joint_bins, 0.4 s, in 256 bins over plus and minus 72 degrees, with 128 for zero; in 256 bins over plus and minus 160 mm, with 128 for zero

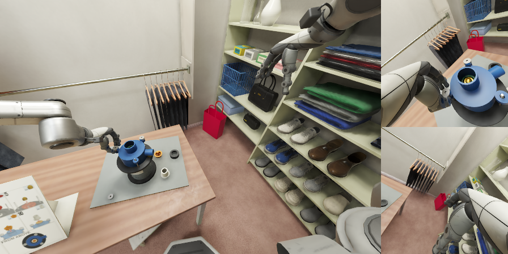R joints 64 84 -17 112 -94 100 -138, 499 -323 527, 0 0 -100, 100 0 0, 104, tips 9 -10 133, 25 112 135, 7 113 135, -11 113 131. L joints 103 82 -117 120 -122 36 -105, 547 286 232, 0 -8 -100, -100 8 0, 26, tips 15 -31 134, 25 -72 135, 7 -74 136, -11 -45 62. Torso joints 765. Base. Camera 137 -11 699, 73 -10 -68, -13 -99 0

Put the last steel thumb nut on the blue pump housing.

128 128 128 128 128 128 128 255 128 128 128 128 128 128 128 128 128 128 128 128 137 135 130 135 137 141 130 68 128 130 128 128 127 128 128 128 128 129 129 132 128 128 128 128
